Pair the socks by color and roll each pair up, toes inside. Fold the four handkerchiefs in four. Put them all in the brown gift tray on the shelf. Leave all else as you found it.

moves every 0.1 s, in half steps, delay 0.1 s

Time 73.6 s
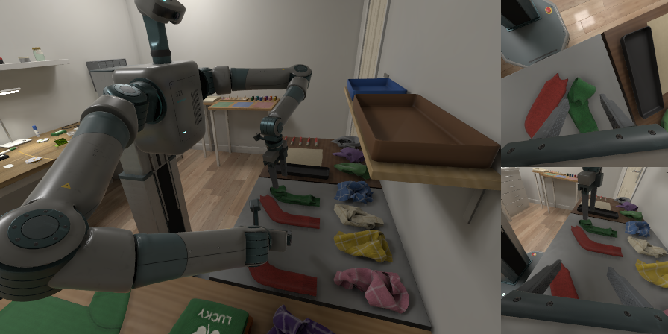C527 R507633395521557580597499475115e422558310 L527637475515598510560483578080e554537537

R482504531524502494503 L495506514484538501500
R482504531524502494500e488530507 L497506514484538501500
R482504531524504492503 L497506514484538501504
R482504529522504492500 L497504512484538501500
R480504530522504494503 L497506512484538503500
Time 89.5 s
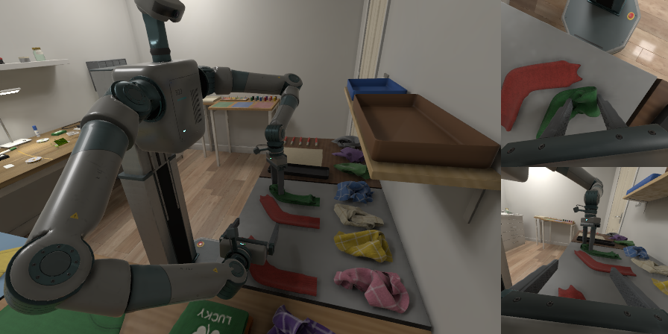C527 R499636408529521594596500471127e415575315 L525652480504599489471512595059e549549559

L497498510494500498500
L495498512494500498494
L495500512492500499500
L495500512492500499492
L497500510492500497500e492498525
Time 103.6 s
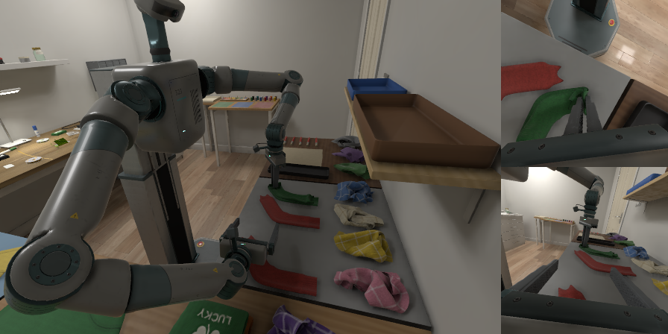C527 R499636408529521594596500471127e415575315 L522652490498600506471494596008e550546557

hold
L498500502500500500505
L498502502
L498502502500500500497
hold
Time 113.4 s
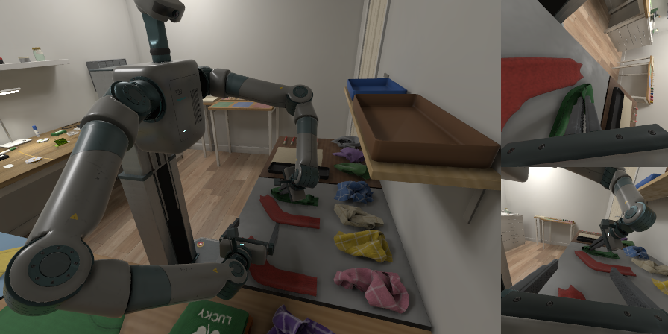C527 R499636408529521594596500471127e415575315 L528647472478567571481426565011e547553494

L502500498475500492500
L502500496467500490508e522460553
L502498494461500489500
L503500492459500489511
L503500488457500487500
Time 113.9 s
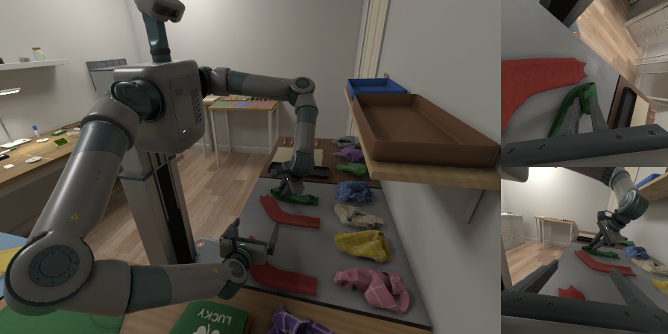C527 R498636408529521594596500471127e415575315 L528648471484584553476445580032e551545506

L503500486457500487511
L503498486457500489500
L503498486459500489506
L503498488459500489500
L501496490459500489504
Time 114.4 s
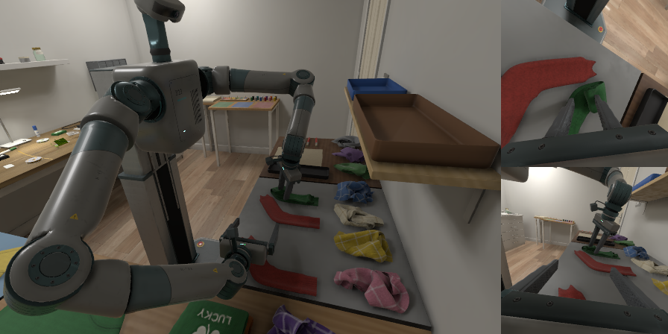C527 R499636408529521594596500471127e415575315 L529648467493597523472476593049e554541523

L500488496463498489500
L498480502469494490500
L496474506477492494500
L497470510482490495500
L497466512486490495500
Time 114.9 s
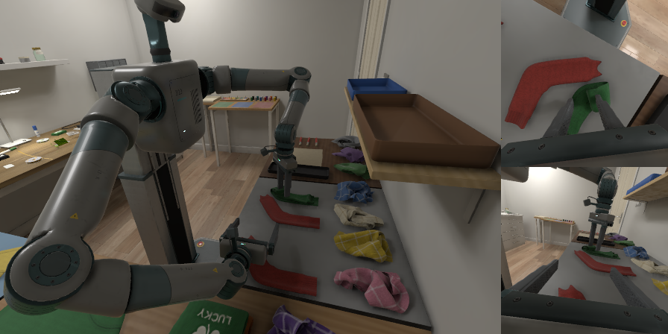C527 R498636408529521594596500471127e415575315 L529645467499600502468498595053e554540537

L497464514488490495503
L497470512490490497500
L497478508
L496488506496496500500
hold
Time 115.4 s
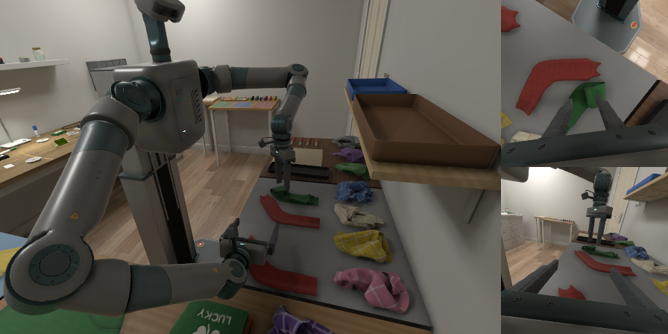C527 R498636408529521594596500471127e415575315 L529638469502600494462506592056e553537547

hold
hold
L496500506500500498497
L495502512498502498491
L492504523496502498500
L488506533494504496492e493502541
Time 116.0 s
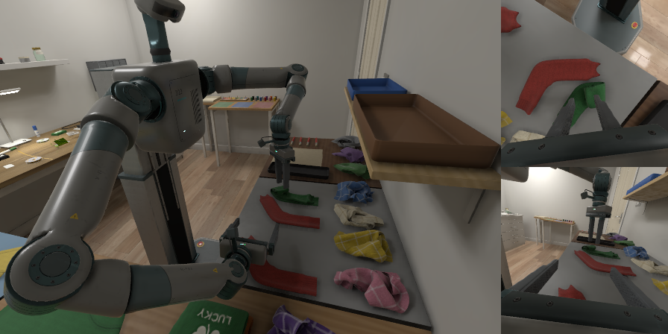C527 R499636408529521594596500471127e415575315 L528638470503600493462507592047e553538548

L487508539492504497500
L485510541492504497494
L485512539492504497500
L485514537492504497500
L488520527
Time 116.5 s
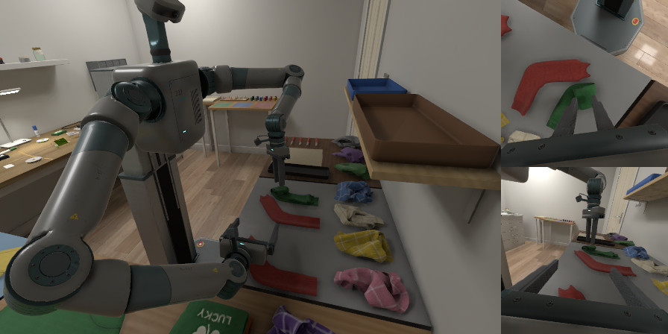C527 R498636408529521594596500471127e415575315 L526641478505599487465514593033e549541561

L491524519496502498500
L497530510496502498500
L498534504496500498500
L500534502
L498530502
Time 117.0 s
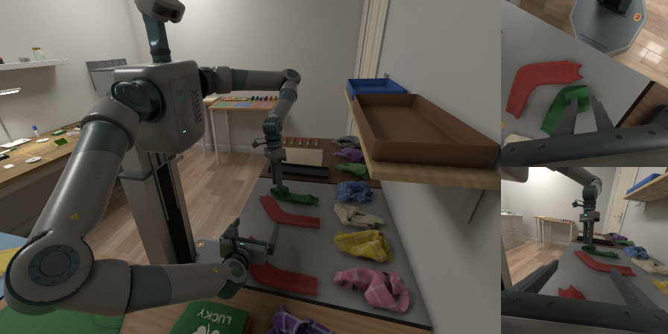C527 R499636408529521594596500471127e415575315 L525646481506598484467518593033e548545565

L498524502498500498500
L498516502
hold
hold
hold
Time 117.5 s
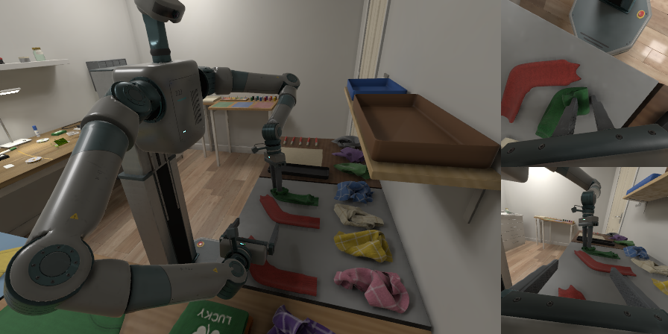C527 R499636408529521594596500471127e415575315 L524651481507598482467519592033e547550565

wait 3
L500502500
L500504500
L498508500498500502500
L498510502e500498500
Le500500496
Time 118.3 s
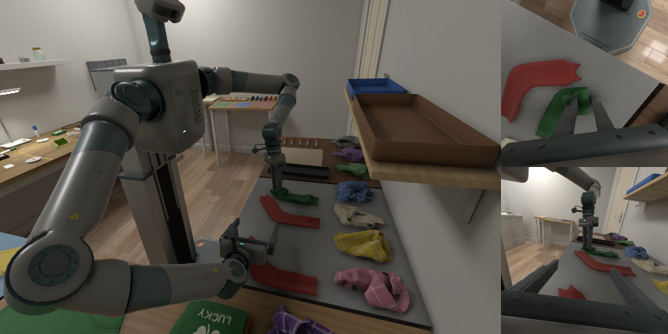C527 R498636408529521594596500471127e415575315 L524652481506598482467519592033e547550566

L498498502
hold
L500498502502500500500
hold
hold
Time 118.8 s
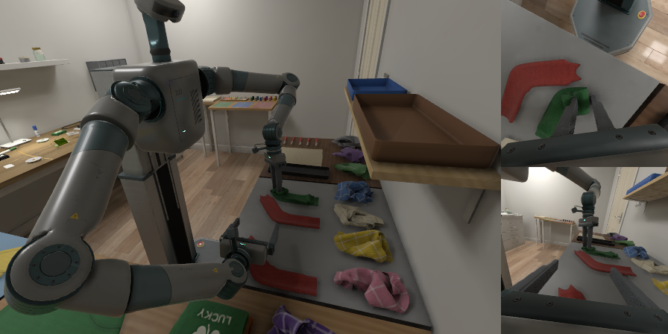C527 R499636408529521594596500471127e415575315 L525652481506598482467519592033e547549565

hold
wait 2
L498500500500500500496
L498500498498500500493
L498500498498500498500
L500502498498500498496
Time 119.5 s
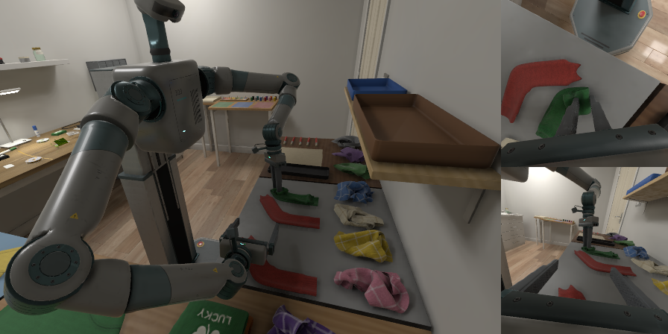C527 R499636408529521594596500471127e415575315 L525652481507598481467520592026e547549565

L500502498498500498500
L500502498498500500496
L498500498502500502500
L498500498508500503496
L500500498517500507500
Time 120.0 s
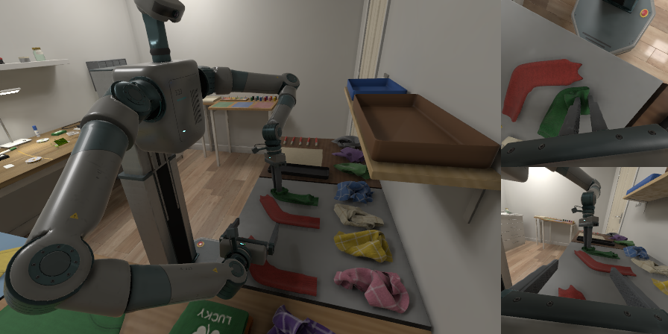C527 R498636408529521594596500471127e415575315 L525651480507598482467520592016e547549564

L500500496523500508495
L500500496527500510500
L500500496529500510497
L500500498527500508500
L500500498523500508500
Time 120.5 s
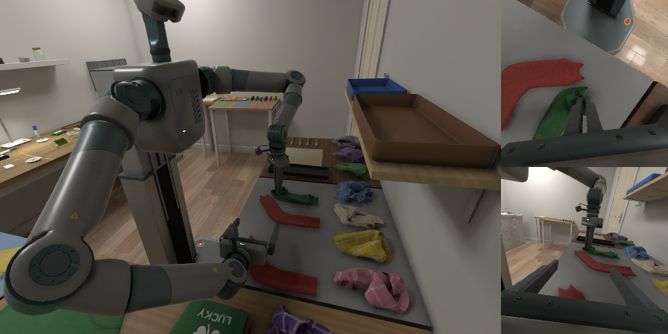C527 R499636408529521594596500471127e415575315 L525651479500600500466500594008e552545549

L500500500514500505500
L500500500
hold
L498502500500500500505
hold
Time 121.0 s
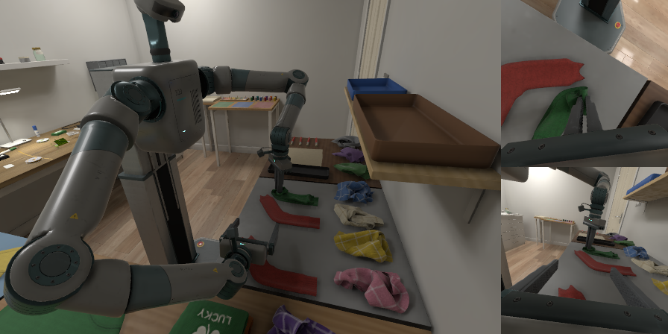C527 R498636408529521594596500471127e415575315 L525651479498600507466493594013e553544545

L498502500500500500497
hold
hold
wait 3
L498502502500500500497
hold
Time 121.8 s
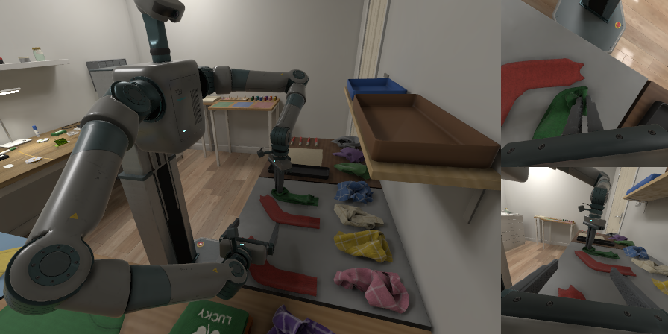C527 R498636408529521594596500471127e415575315 L525651478498600507466493594007e553544544

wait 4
L498502502500500500497
L498498502502500502500
L498492500
L500482498506496504500
L502472494510494505500
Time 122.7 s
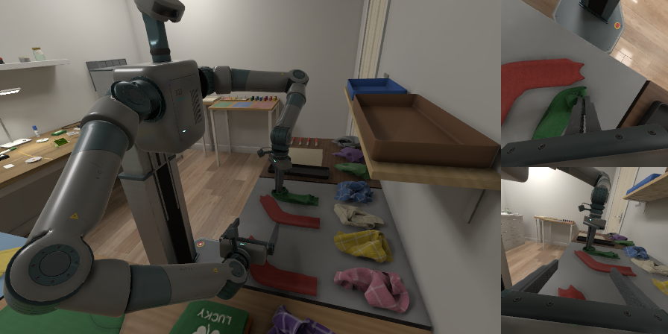C527 R499636408529521594596500471127e415575315 L525650478497600508466492594005e553543544

L503464492517490507507
L505462490519488509500
L509466487519482509500
L511470485519478511500
L513474483521474513500
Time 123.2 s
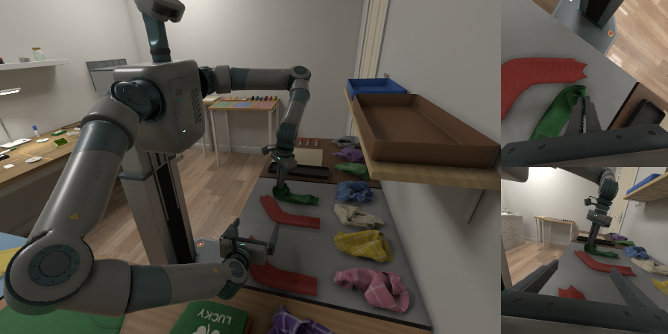C527 R499636408529521594596500471127e415575315 L527643476490598519458478588006e554538535

L515476481521472513500
L517478479521472513500
L517480481519472513500
L517484481517472513500
L519490483515472513500
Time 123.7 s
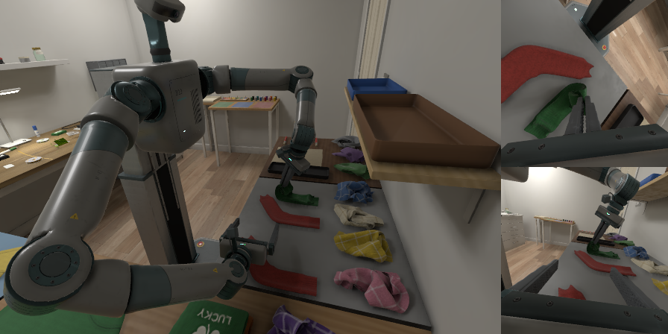C527 R499636408529521594596500471127e415575315 L531638471475592531444460573006e554539526

L521496482515470513500
L521498482515470515500
L521498482513470513500
L521498484511472513500
L517500489509478509500
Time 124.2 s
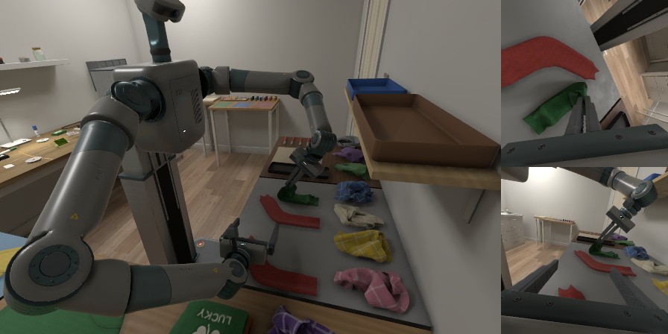C527 R499636408529521594596500471127e415575315 L535637467458584533434446553006e554544520

L512500493507484508500
L506500496504492504500
hold
hold
hold
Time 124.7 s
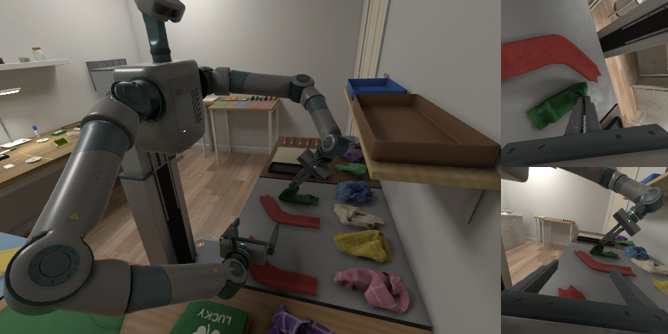C527 R499636408529521594596500471127e415575315 L538638465451581532433441545006e553546518

hold
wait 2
L500500502502496502500
L504502500502494504500
L508506497505488510500
L512508497507486514500
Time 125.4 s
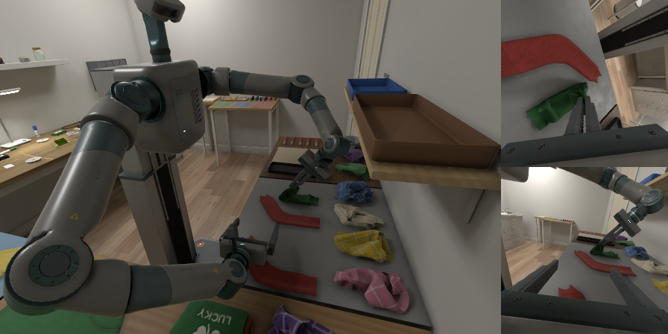C527 R498636408529521594596500471127e415575315 L538638465448579532433439542006e553547517

L514510495509482515500
L514512495509482513500
L512514495507484512500
L512516497505488510500
L510516497505492508500
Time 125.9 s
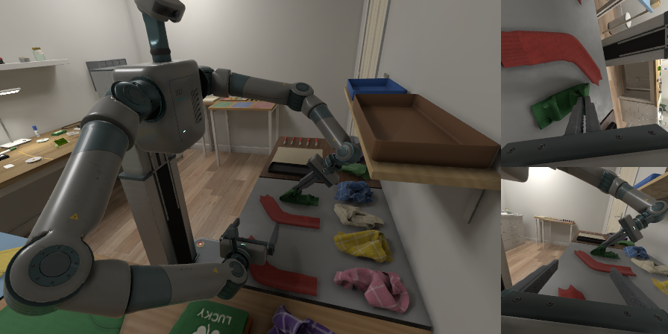C527 R499636408529521594596500471127e415575315 L542641463436571529435430529006e551555512

L510516497502492506500
L508514497502494506500
L508514499502494504500
L506510500502496504500
L504508502
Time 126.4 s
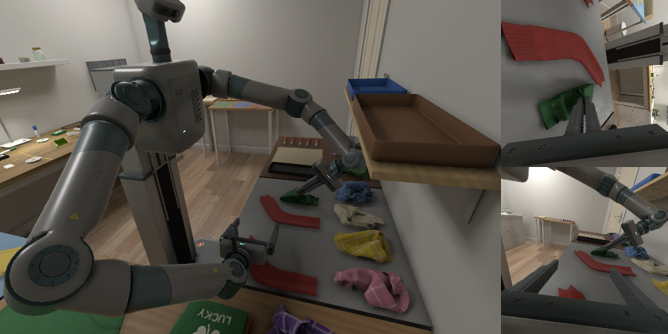C527 R499636408529521594596500471127e415575315 L544645462431567527437426525006e549560508

hold
hold
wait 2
L500498502498498494510
L500498500495498488507
L504500500490500477500
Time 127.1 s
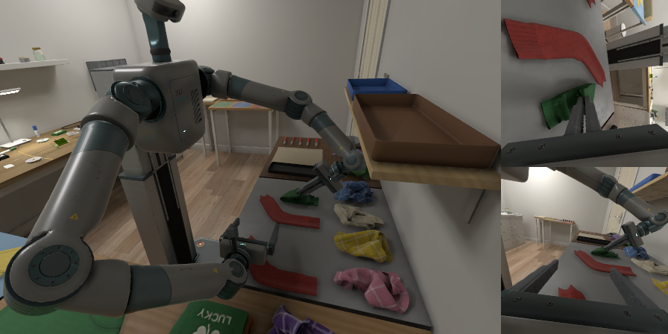C527 R499636408529521594596500471127e415575315 L544645462432568526436427524016e549559509

L506500500488500467508e520450549
L508500499485500461500
L508498499483500461511
L510500497483500461500
L514498497483500461511
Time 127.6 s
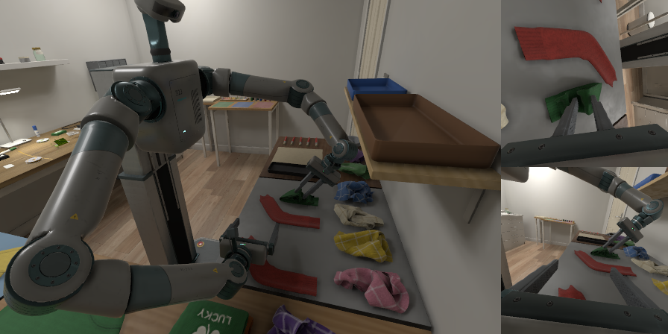C527 R498636408529521594596500471127e415575315 L546646462452586519420448531032e553548522

L514498495483500459500
L514498495483500459506e505456536
L512498497483500461500e504454528
L510494497485500461504e502460528
L504488500485500465500e502462522
